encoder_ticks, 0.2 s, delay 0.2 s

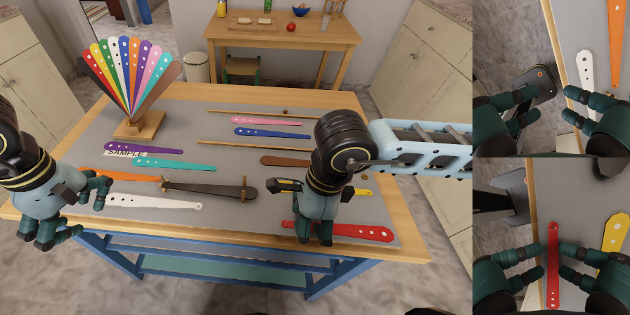R joints 91 64 -89 141 -85 91 -89, 301 -175 36, -5 1 -100, 97 -23 -6, 18, tips 19 -17 109, 19 17 109, -19 17 109, -19 -17 109. L joints 135 72 -123 135 -74 88 29, 340 241 89, 0 0 -100, 87 -50 0, 28, tips 19 22 109, 19 -22 109, -19 -22 109, -19 22 109. Torso joints 621. Head -8 49. Camera 130 -10 458, 65 -9 -75, -13 -99 0
3080,2772,1036,3653,1077,3080,1036,18,19,-17,109,19,17,109,-19,17,109,-19,-17,109,3579,2864,647,3587,1203,3044,2382,28,19,22,109,19,-22,109,-19,-22,109,-19,22,109,621,1962,2603

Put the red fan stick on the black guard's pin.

3066,2775,1025,3655,1053,3069,1034,19,19,-17,109,19,17,109,-19,17,109,-19,-17,109,3576,2869,643,3591,1196,3043,2388,28,19,22,109,19,-22,109,-19,-22,109,-19,22,109,621,1962,2603
